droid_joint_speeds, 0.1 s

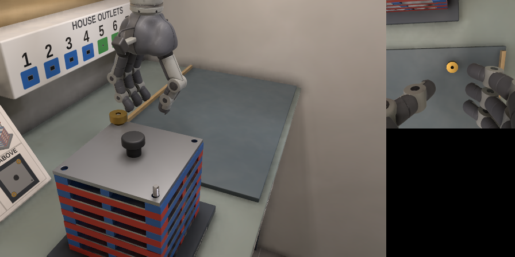R joints 17 43 36 79 -48 79 -9, 692 58 156, -1 0 -100, 99 14 -1, 43, tips 0 -34 176, 30 31 178, 0 32 178, -30 31 178. Torso joints 764. Base. Camera 270 530 462, 47 -72 -51, -82 -57 4

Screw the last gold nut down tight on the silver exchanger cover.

[0.08, 0.19, 0.07, 0.21, -0.14, -0.47, 0.00, 0.72, 0.000, 0.000, 0.000, 0.000, 0.000, 0.000, 0.000, 0.000, 0.000, 0.000, 0.000, 0.000, -0.005, 0.000, 0.000, 0.00]
